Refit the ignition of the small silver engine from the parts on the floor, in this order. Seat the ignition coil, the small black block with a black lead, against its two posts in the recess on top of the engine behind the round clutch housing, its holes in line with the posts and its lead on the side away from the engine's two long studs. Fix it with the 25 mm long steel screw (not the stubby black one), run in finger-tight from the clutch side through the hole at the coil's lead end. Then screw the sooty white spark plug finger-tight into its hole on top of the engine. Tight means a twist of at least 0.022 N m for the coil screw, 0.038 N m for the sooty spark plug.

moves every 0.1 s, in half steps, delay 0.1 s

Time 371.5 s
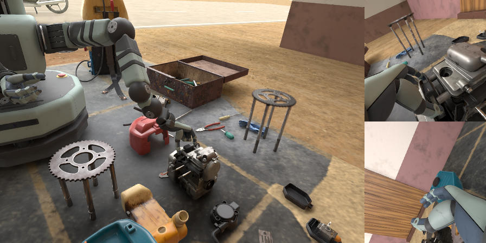C530 R412556383596471500511535407034t513516605i519563605m506562605r491534555e322587373 L511627416527590467423500437045t511501604i511425605m505462553r492463547e449535452

Lt501501500i501492500m500500505r500503505
Lt501499500i501494499m500500505r500502506
Li502497499m500501504
Lm500501503r500500503
Lm500500502
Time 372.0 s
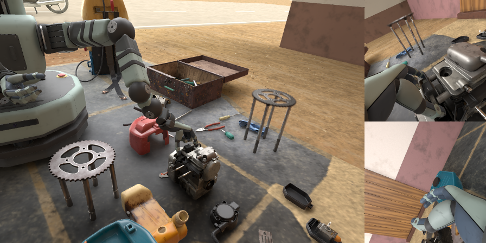C530 R412556383596471500511535407034t513516605i519563605m506562605r491534555e322587373 L511627416527590467422500437050t512502604i513418605m505463561r492467554e449535452

hold
Li500499500m500500501
hold
hold
L500496500i499500500
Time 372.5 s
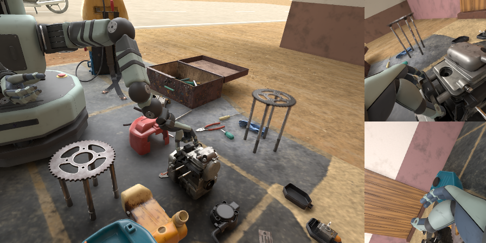C530 R412556383596471500511535407034t513516605i519563605m506562605r491534555e322587373 L511627417527590467423500437049t512502604i513418605m505463562r492466555e449535452

hold
hold
hold
L498496502i500500501
L498494504
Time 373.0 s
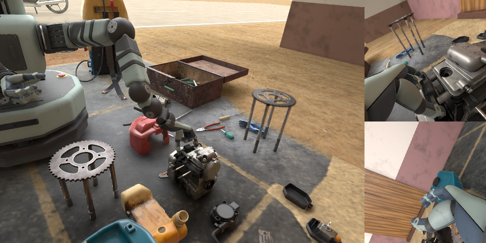C530 R412556383596471500511535407034t513516605i519563605m506562605r491534555e322587373 L511627416527590467423500437049t512502604i512418605m505463562r492466555e449535452

L498492504i500501500
L496492504
L496492504
L496492504
L496486506
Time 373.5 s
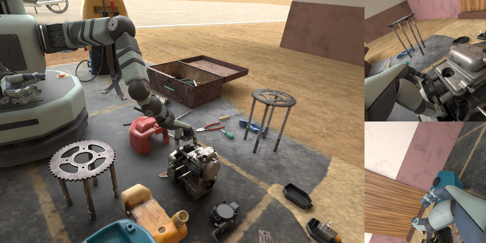C530 R412556383596471500511535407034t513516605i519563605m506562605r491534555e322587373 L511626417527590467423500437048t512502604i512419606m505463562r492466555e450533453

L494478508
L492472508
L492472508
L493470510
L494472508
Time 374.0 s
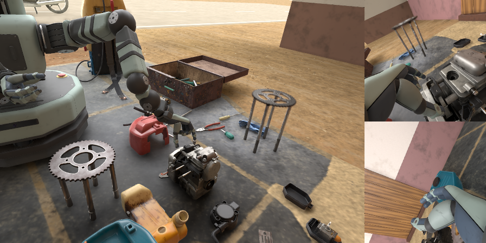C530 R412556383596471500511535407034t513516605i519563605m506562605r491534555e322587373 L509620419527590467422500437049t512502604i512419605m505463562r492466555e450527457

L494484504
L498494502
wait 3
Lt500501500i500499500
Lt500503500i500496499
Lt500506500i500494499
Lt501507499i501493498
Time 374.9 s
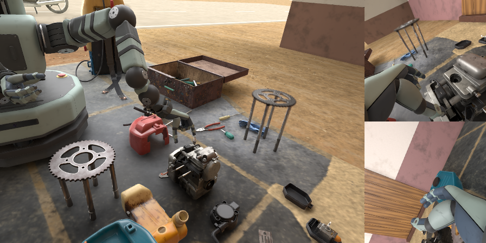C530 R412556383596471500511535407034t513516605i519563605m506562605r491534555e322587373 L508617420527590467423500437052t512504604i512417605m505463562r492466555e449526458

hold
hold
Li500499500
Lt500501500
hold
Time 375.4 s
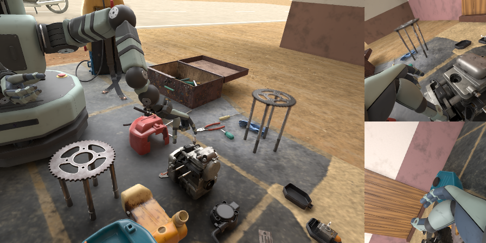C530 R412556383596471500511535407034t513516605i519563605m506562605r491534555e322587373 L508617420527590467423500437061t513510603i513410603m505463562r492466555e449526458

L498496502502502500500t500493501i500508501
L498496508506504500500t500490499i500512497
L495496514510508503500t500488495i500511494
L493496520518514505500t499490490i499509490
L493494526524520507500t500491489i500508490
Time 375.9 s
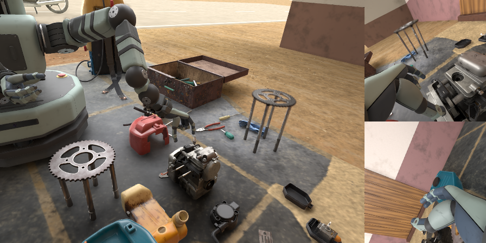C530 R412556383596471500511535407034t513516605i519563605m506562605r491534555e322587373 L507617422524593471420502441043t513499601i513424600m505463562r492466555e449524459

L490494529526522507500t500490491i500509493
L490496529526522507500t501489495i501510496
L490496529526522507500t501489498i501510499
L490496529526520507500t501491499i501510500
L490498531528522508500t501492499i501505500
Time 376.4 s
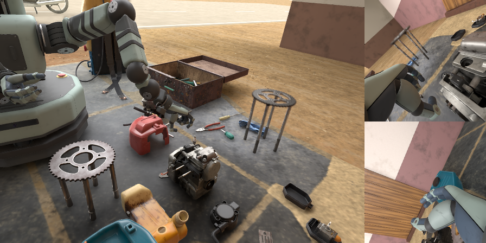C530 R412556383596471500511535407034t513516605i519563605m506562605r491534555e322587373 L505616430514598488410508458022t514485591i514437591m505463562r492466555e448521461

L492502530528522508500t500498500i500501500
L494510532526522507500t499502499i500503498m500500499
L500520534526522507500t499505500i500502500m499500500
L506534536526522507500t500501500m499500500
L510546537526520505500t501497501m500500501
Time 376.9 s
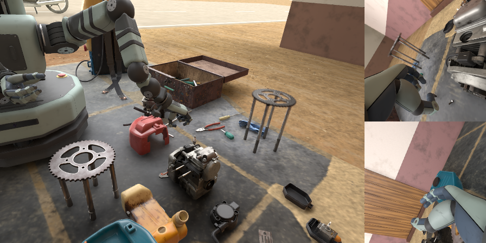C530 R412556383596471500511535407034t513516605i519563605m506562605r491534555e322587373 L504620441507599514402509483016t513482590i514444591m505463562r492466555e448521460

L514556537528520506500t501496500
L514558537526522507500t500498499i500503499
L514562539526522507500t500494497i501507497m500500498r500500499
L514562533524520505500t500499500i500499500m500500499r500500501
L511562523520516505500
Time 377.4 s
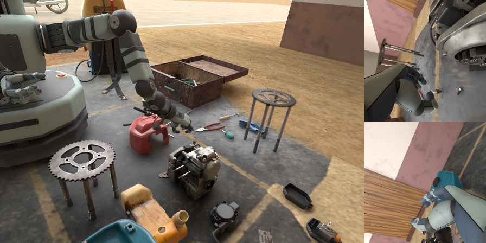C530 R412556383596471500511535407034t513516605i519563605m506562605r491534555e322587373 L508636452506593537400504505008t514476589i515448590m505464562r492466555e450534454

L505564516514512505500t500501501i499496501m500500501r500500501
L502564506508508502500
L502560500504504500500
L500550498504504500500
L498536498
